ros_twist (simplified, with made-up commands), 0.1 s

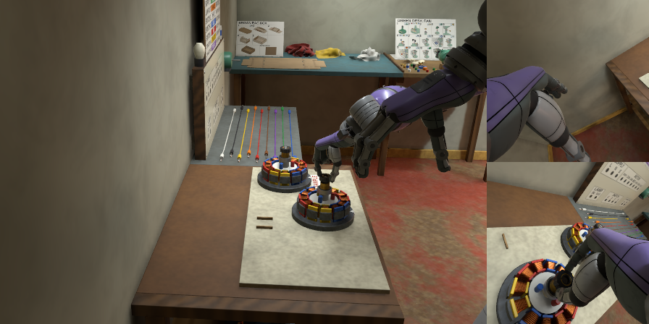R 419 -323 137, 1 1 -100, 59 -81 0, 17, tips 15 25 124, 16 68 125, 7 45 63, -10 43 56. L 421 243 414, 0 0 -100, -100 0 0, 96, tips 15 12 123, 21 -106 124, 4 -106 125, -13 -107 122. Base. Camera 645 870 684, 0 -92 -39, -100 0 1

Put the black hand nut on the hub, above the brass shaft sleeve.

right_twist: {linear: {x: 0.000, y: 0.000, z: 0.000}, angular: {x: 0.01, y: 0.00, z: -0.05}}
right_gripper: {position: 0.002}
right_thumb: {thumb_x: 0.000, thumb_y: 0.000, thumb_z: 0.000}
right_index: {index_x: 0.000, index_y: 0.000, index_z: 0.000}
right_middle: {middle_x: 0.000, middle_y: 0.000, middle_z: 0.000}
right_ring: {ring_x: 0.000, ring_y: 0.000, ring_z: 0.000}
left_twist: {linear: {x: 0.000, y: 0.000, z: 0.000}, angular: {x: 0.00, y: 0.00, z: 0.00}}
left_gripper: {position: 0.096}
left_thumb: {thumb_x: 0.000, thumb_y: 0.000, thumb_z: 0.000}
left_index: {index_x: 0.000, index_y: 0.000, index_z: 0.000}
left_middle: {middle_x: 0.000, middle_y: 0.000, middle_z: 0.000}
left_ring: {ring_x: 0.000, ring_y: 0.000, ring_z: 0.000}
cmd_vel: {linear: {x: 0.000, y: 0.000}, angular: {z: 0.00}}
